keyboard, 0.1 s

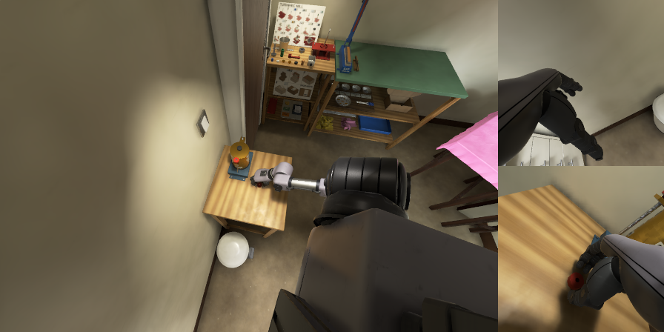R 62 917 341, 0 100 0, -98 0 21, 42, tips 15 19 124, 23 76 125, 5 75 125, -11 40 66, -27 38 60. L -124 779 -330, 0 100 0, 99 0 -15, 96, tips 15 12 123, 26 -105 124, 5 -106 125, -16 -106 122, -40 -102 103. Base. Head -67 63. Camera 944, 0 89 45, 100 0 0

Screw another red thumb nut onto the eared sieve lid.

R> f2 w1 x8 middle 0 -1 0
